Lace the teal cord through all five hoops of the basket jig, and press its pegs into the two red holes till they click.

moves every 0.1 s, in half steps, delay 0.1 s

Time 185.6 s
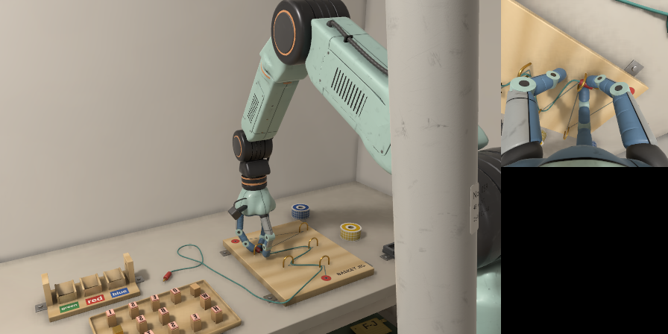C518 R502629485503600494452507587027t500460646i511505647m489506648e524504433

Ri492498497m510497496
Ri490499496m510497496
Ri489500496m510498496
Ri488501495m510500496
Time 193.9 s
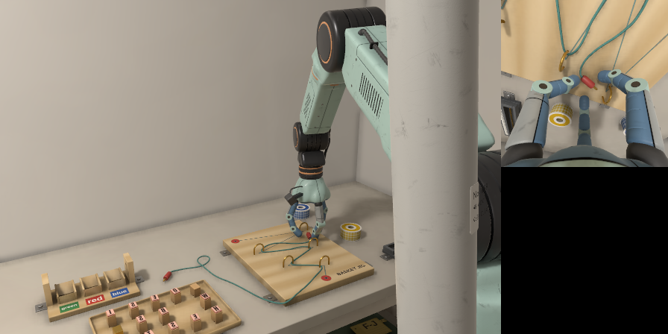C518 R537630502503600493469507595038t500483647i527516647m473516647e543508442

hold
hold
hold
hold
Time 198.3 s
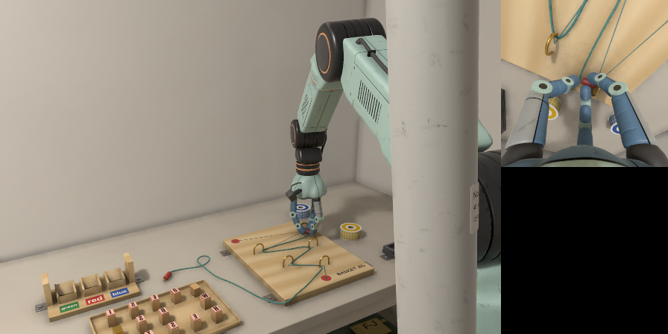C518 R536629508503600494457507590012t500483646i516506651m494506646e543513444

Ri508505499m493504499
Ri507506499m492503499
Ri506506498m491504500
Ri503504498m488505501
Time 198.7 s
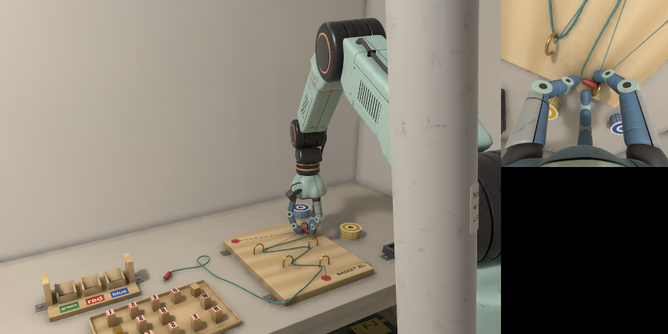C518 R536629508503600494457507590026t500483647i525511649m485511645e543513444

Rm490505501
Rm493503501
Ri500501499
hold
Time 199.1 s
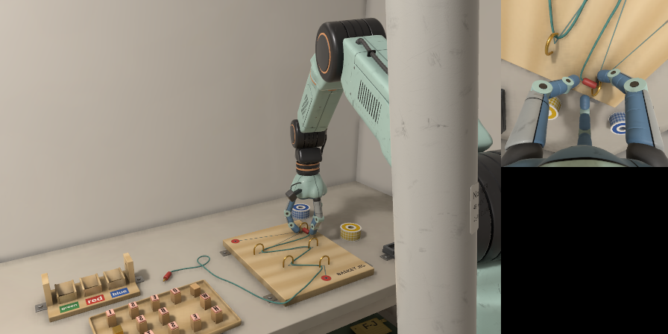C518 R536629508503600494457507590037t500483647i528515647m474516646e543513444

hold
R494502505500494500500
R488502508500490500500
R485500513500492500500
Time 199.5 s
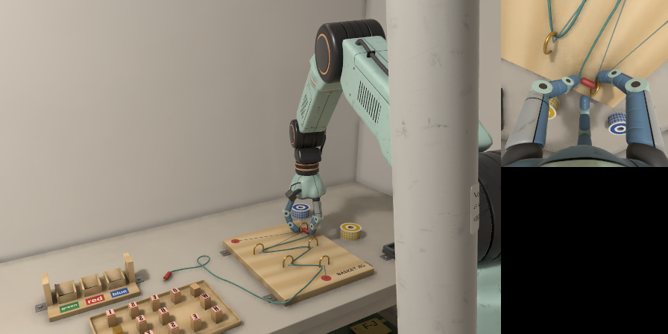C518 R535630509503600494454507588038t500483647i527516647m473516646e543513445

R489500518
R489500520
R489500520
R490500516
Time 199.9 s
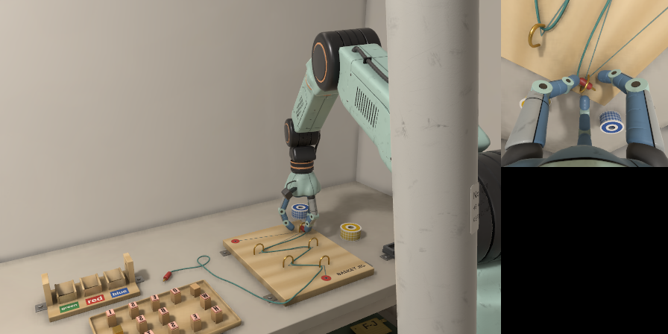C518 R532630513503600494452507587038t500483647i527516647m473516646e542517446

R494500511
R502500499
R508500491
R506500492
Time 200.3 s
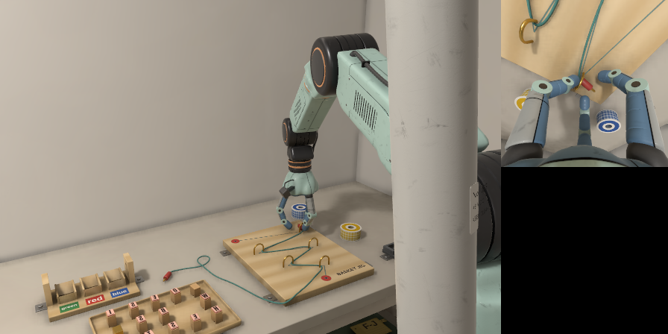C518 R532630514503600494452507587038t500483647i527516647m473516646e541519446

hold
hold
Rt500489500i491495500m509494500
Rt500485501i493496502m507496502
Rt500484501i493496502m507496502
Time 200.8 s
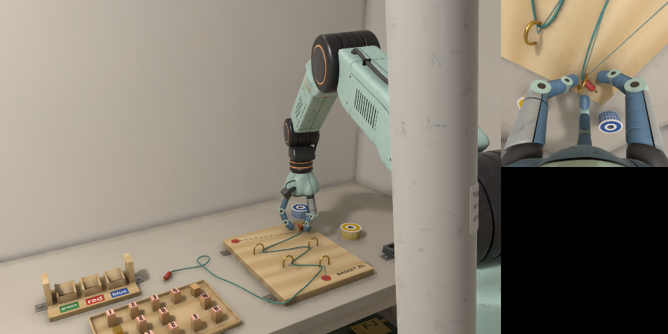C518 R532630513503600494452507587036t500478647i524514647m476514647e542518446

Rt500483500i493496501m507496501
Rt500483500i491495500m509495500
Rt500486499i490494498m510494498
Ri491495498m508495498
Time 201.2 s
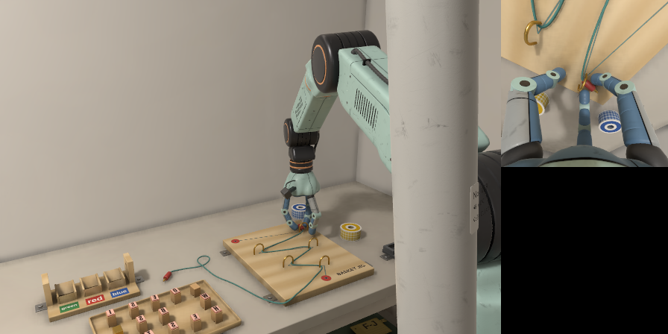C518 R532630513503600494452507587037t500457647i516509649m485509648e542518446

hold
Ri495498499m504498499
Ri494498498m507497498
Ri492497497m509497497
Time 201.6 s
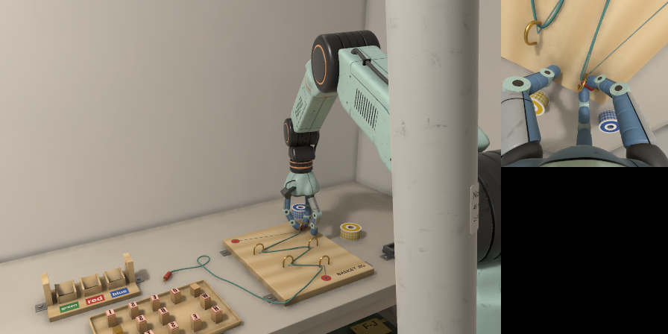C518 R532630513503600494452507587033t500451647i511505648m489506647e542518446

Ri490497496m511497496
Ri489497495m512497495
R500500500500498500500i488498494m512498494
R494500505499482498500
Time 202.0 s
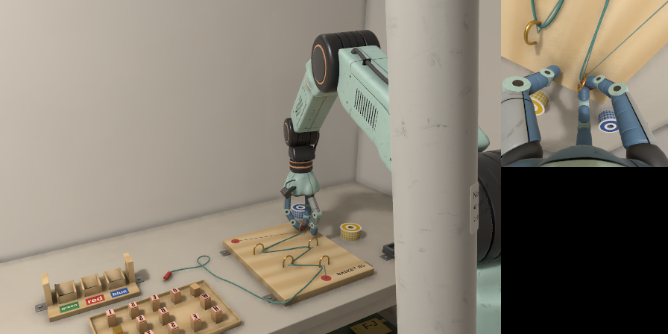C518 R532629513503600494452507587030t500451647i509504647m491504647e542517446

R489502512499464498500
R488502516500446500500
R489500515500436500500
R488500511500430500500i499502499m501503499
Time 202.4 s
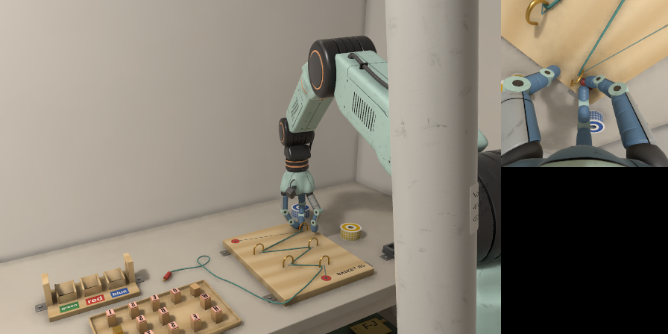C518 R530629516505600495427507568030t500451647i509504647m491503647e540520447

R487500506500428500500i498503499m502504499
R486500502502428499500i497504499m502505499
R484500500502426499500i495503499m503505499
R482502497500432500500i494502499m505503499
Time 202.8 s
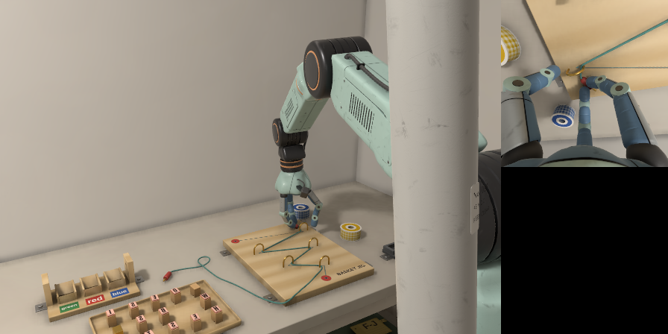C518 R527629517507600499402507520032t500451647i510507647m490506647e538520446

R480502496500442500500i493499499m506501499
R475504490500452500500
R471504482500466500500
R469502477499476498500i503497500m499497500
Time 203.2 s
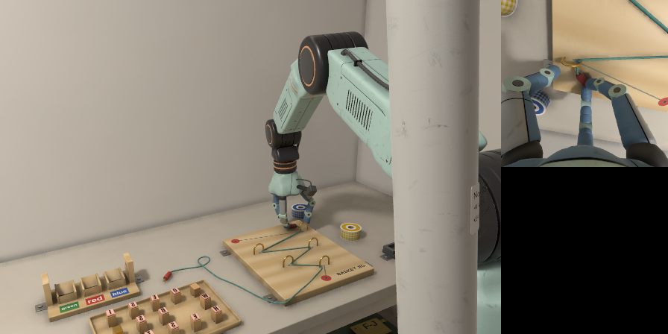C518 R523630516507600502402507479030t500451647i506507647m493508647e536518445

R469500477500486500500i503498500
R473500478500496500500
R487500488
hold
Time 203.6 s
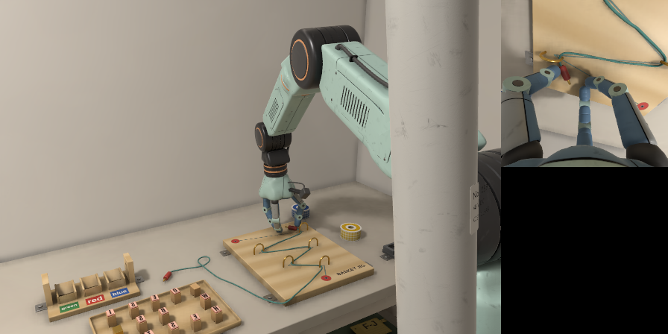C518 R517630511507600502405507471030t500451647i509505647m492505647e532515442

hold
hold
hold
R500480500t500506499i504502493m495502493
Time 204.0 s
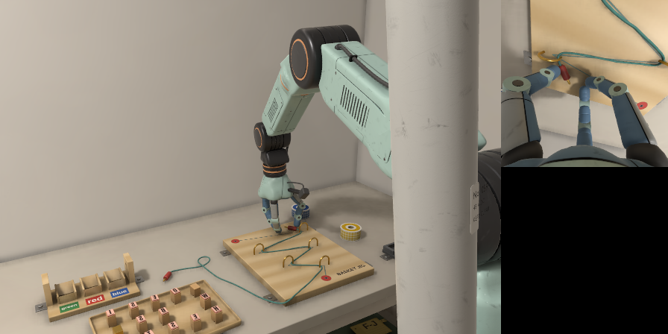C518 R517630511507600502404507471030t500451647i509505647m492505647e532515442

R499458498t500512492i509505486m491505486
R492448494500502500500t500512491
R480454486500508500500t500512489i507504492
R452474470504522502500t500511492
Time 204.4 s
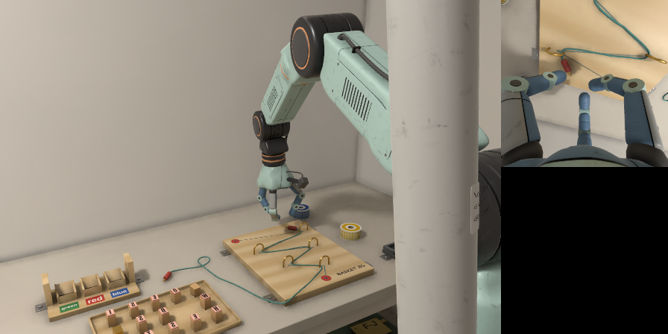C518 R515621510507600502404507473032t500463639i515509634m485508634e532510440

R427496453505536503500
R413504446505542503500t500505498
R413506446504542505500t500506499
R413508446504540505500t500506500
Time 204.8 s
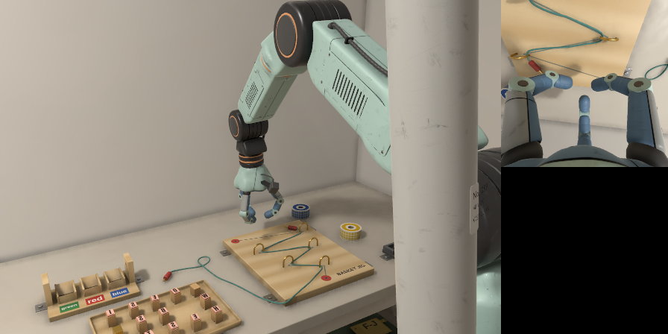C518 R499620500506600505400506499029t500473633i517510633m483510633e525505434

R412508444504542505500t500504499i498499499m502499499
R412508444505542506500t500505497i494496496m507496496
R412508442505542506500t500501499i498499499m502499499
R413508443505540506500t500502501i502501501m498501501
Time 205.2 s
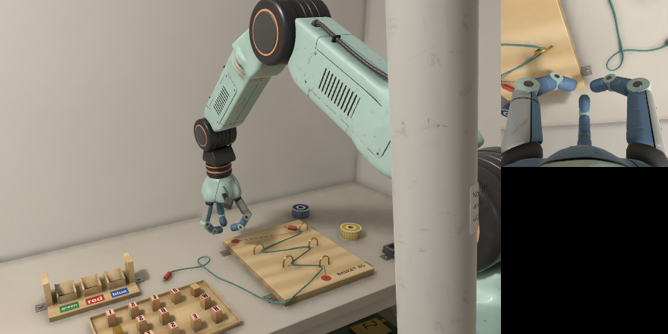C518 R480621488505600507405503530019t500479631i514508631m486508631e516504428

R412506444504542507500
R414506447502542506500
R414510447502542506500
R428526454502534506500
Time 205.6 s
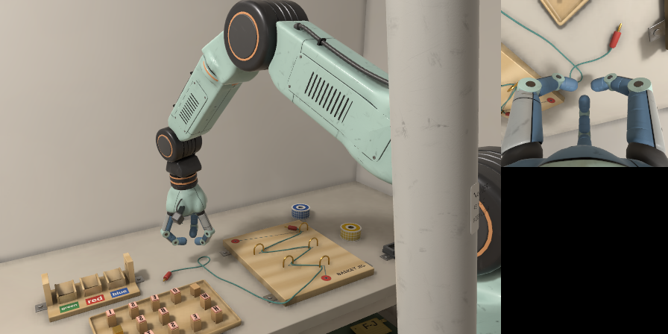C518 R461623476504600509419498558023t500480633i517510632m483510633e506505422

R446540465504526505500
R470548481503514503500
R490544495
R500526500
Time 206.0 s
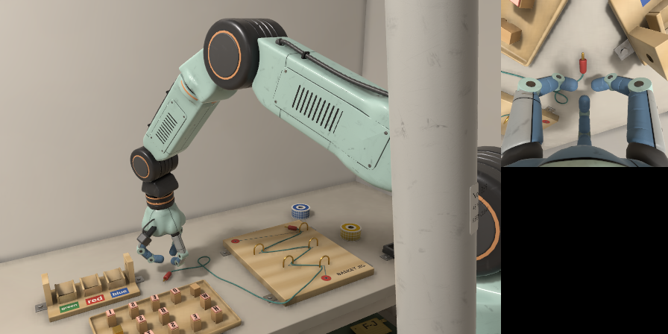C518 R451631470503599510429495570024t500480633i517510633m483510633e499511419

hold
R500500500
hold
hold
R501504502
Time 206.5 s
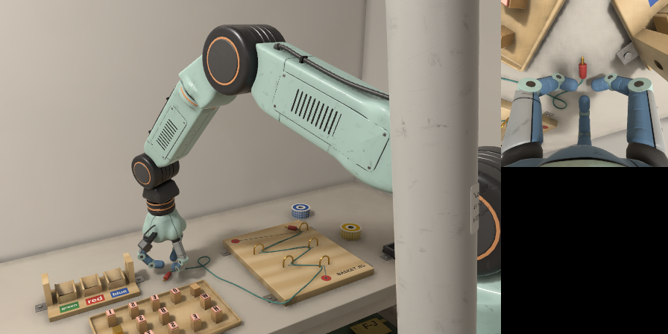C518 R451634470503599510429495570024t500480633i517510633m483510633e498514419

R503508503
R501510502
R503510500
R503512500
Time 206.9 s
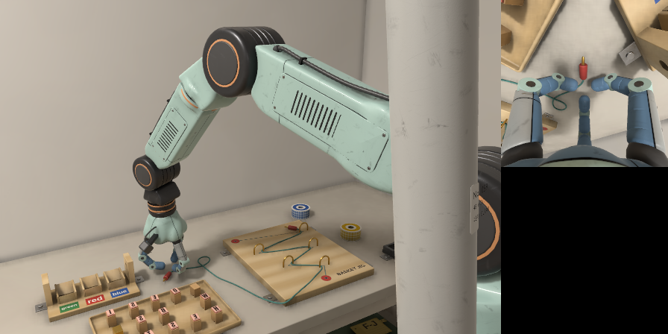C518 R452635470503599510429495570024t500480633i517510633m483510633e498514420

R501512502
R500510500
R500508500
R500508500
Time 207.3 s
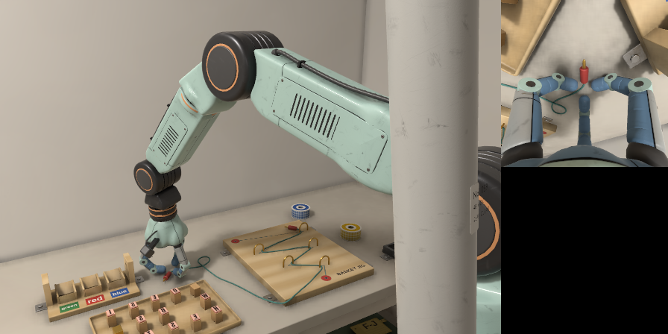C518 R452637470503599510429495570024t500480633i517510633m483510633e498516420

R500508500
R500506500
R500500500
Rt500499500
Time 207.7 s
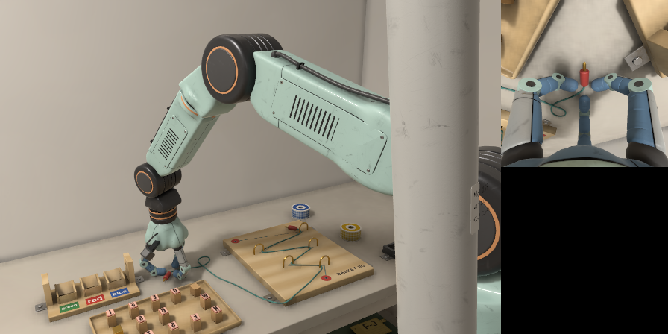C518 R452639470503599510429495570023t500481633i517510633m483510633e498517420

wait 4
R499498498t500504500i497498500m503498500
R497498497t500505500i496498500m505498500
R497498497i496498500m505497500
Rt500504500i496498500m505497500
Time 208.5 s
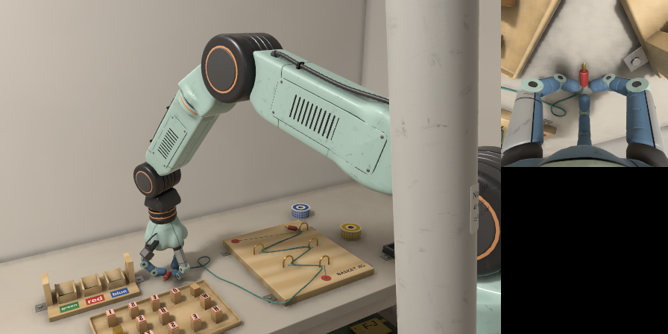C518 R452638470503599510429495570017t500484632i515508633m486508633e497517420

Rt500504500i496497500m505497500
Rt500504500i496497500m505497500
Rt500504500i495497500m505497500
Rt500504500i495498500m505497500
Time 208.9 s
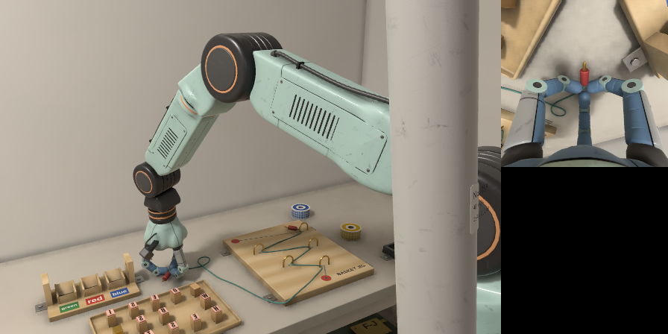C518 R452638470503599510429495570007t500488632i510506633m491505633e497517420

Rt500504500i495498499m505497499
Rt500505500i495497499m505497499
Rt500505500i495497499m505497499
Rt500505500i495497499m506497499
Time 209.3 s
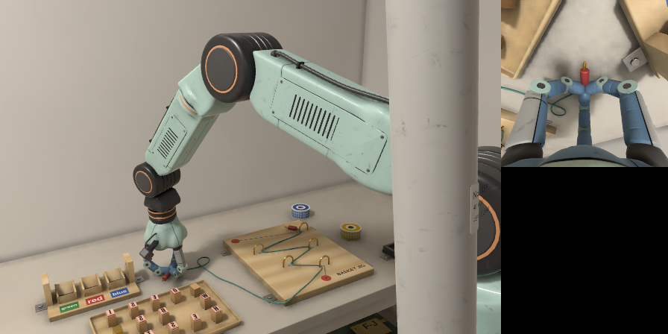C518 R452638470503599510429495570000t500492633i506504633m494503634e497517420

Rt500502498i498498498m503498497
Rt500505496i494496495m507496494
hold
Rt500506497
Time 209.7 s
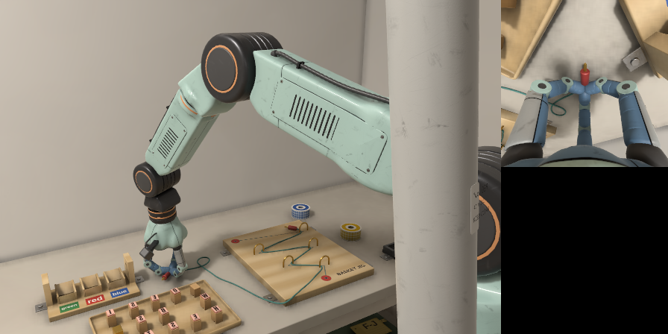C518 R452638470503599510429495570000t500492634i506504634m495503635e497516420

hold
Ri494495496
R500500500
R513488497t500506496i493495495m508495494
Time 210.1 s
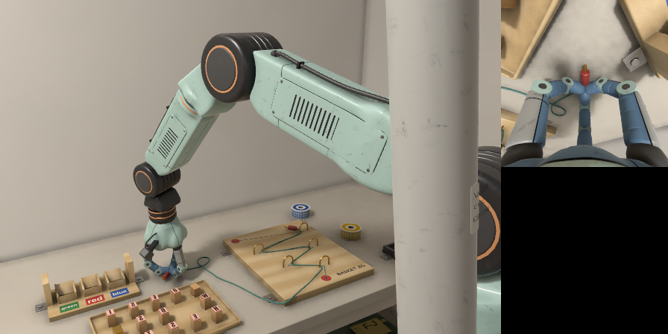C518 R452638470503599510429495570000t500493634i506505634m495504635e497516420

R529474493
R542462493t500505497i494495496m507496495
R547456490
R545448490497506500500
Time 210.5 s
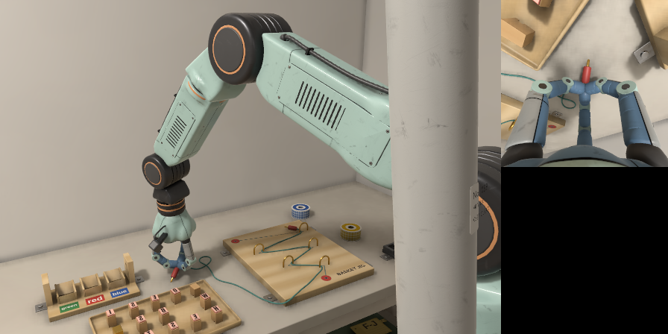C518 R458632469502599511429494570000t500492634i506504634m495504635e501510419

R540442489497514500500
R533438489496530501500t500506496i493495495m508495494
R525434492495548504500t500505496i494496495m507496494
R520430493494558505500
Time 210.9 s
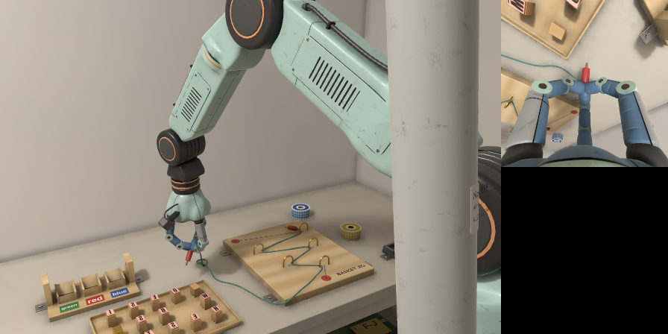C518 R466619466502600508442495581000t500492634i506504635m495503635e508497416

R519426491494560505500
R522426489491560505500t500506496i493495495m508495494
R526428488491560505500i494496496m507496495
R529432485493560504500i493495495m508495494
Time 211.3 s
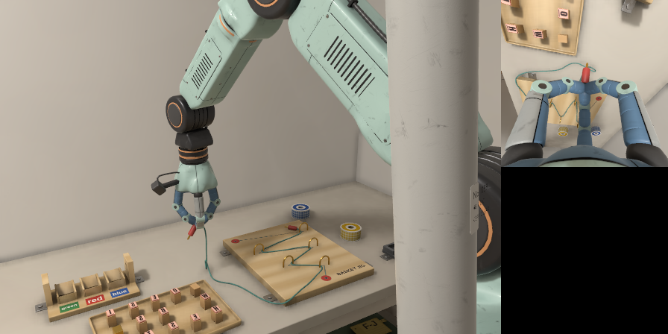C518 R471603464501600502484498599000t500492634i506504634m495503635e515487412

R535438483493560504500t500505496i494496495m507496494
R540442479493560504500
R547442475493560501500
R553450472490560498500m507496495
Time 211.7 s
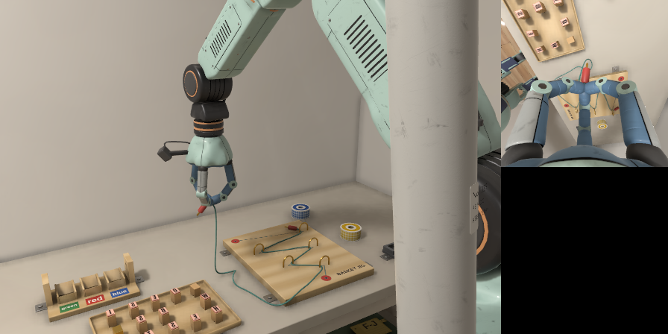C518 R478591460498600499524502597000t500492634i506504634m495503635e524477406

R556460470490558498500t500506496i493495495m508495494
R560474471492560499500m507496494
R561488476492560499500i494496496m507496495
R559504480490558498500
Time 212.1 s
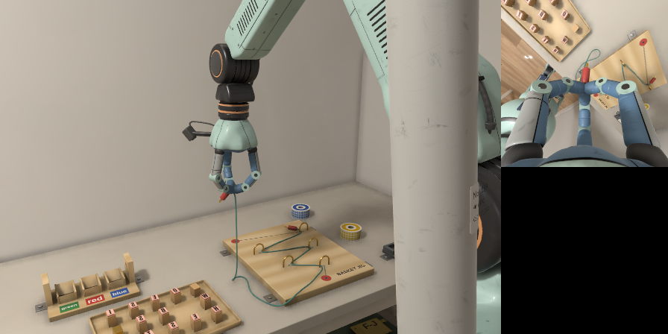C518 R492582453496600493569508572000t500492634i506504634m495503635e533469398

R556516485489558496500
R555528490489558494500
R553538494489558494500
R553548496489558494500
